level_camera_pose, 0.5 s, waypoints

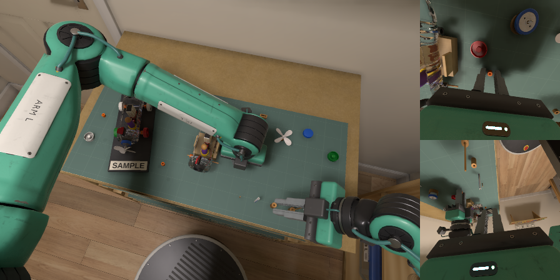R 142 533 56, -66 72 19, -27 0 -96, 12. L 73 677 203, 0 100 0, 97 0 -26, 20. Base. Camera 700, -2 93 38, 100 3 0
R535633264434572519473500404012 L518669301500600500597500474020 B500500500

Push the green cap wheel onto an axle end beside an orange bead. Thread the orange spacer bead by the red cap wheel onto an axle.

R535633264434573519473500404012 L518667301500600500597500474026
